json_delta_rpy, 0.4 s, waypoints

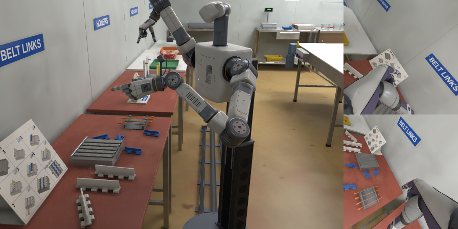R 194 -595 522, 0 0 -100, 100 0 0, 72, tips 15 -12 123, 16 105 124, 6 44 74, -10 40 67, -22 39 60. L 596 76 454, 32 -93 -16, -93 -35 14, 72, tips 15 12 123, 16 -105 124, 6 -44 74, -10 -40 66, -22 -39 60. Base. Camera 1065 1392 848, -44 -82 -36, -88 47 0

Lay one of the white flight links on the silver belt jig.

{"right": {"position": {"x": -0.8, "y": -1.0, "z": -0.3}, "rotation": {"roll": 0.0, "pitch": 0.1, "yaw": 0.0}, "thumb": {"thumb_x": -0.2, "thumb_y": 0.3, "thumb_z": 0.1}, "index": {"index_x": 0.1, "index_y": 0.2, "index_z": 0.4}, "middle": {"middle_x": 0.0, "middle_y": 0.0, "middle_z": -0.1}, "ring": {"ring_x": 0.0, "ring_y": 0.1, "ring_z": -0.3}, "little": {"little_x": 0.8, "little_y": -0.4, "little_z": -0.3}}, "left": {"position": {"x": -1.1, "y": -0.7, "z": 0.6}, "rotation": {"roll": 0.1, "pitch": 0.0, "yaw": 0.1}, "thumb": {"thumb_x": -0.1, "thumb_y": -0.3, "thumb_z": 0.1}, "index": {"index_x": 0.1, "index_y": -0.2, "index_z": 0.4}, "middle": {"middle_x": 0.0, "middle_y": 0.0, "middle_z": -0.1}, "ring": {"ring_x": 0.0, "ring_y": -0.1, "ring_z": -0.1}, "little": {"little_x": 0.7, "little_y": 0.0, "little_z": 0.8}}, "base": {"forward": 28.4, "left": 43.8, "turn_left": -10.2}}
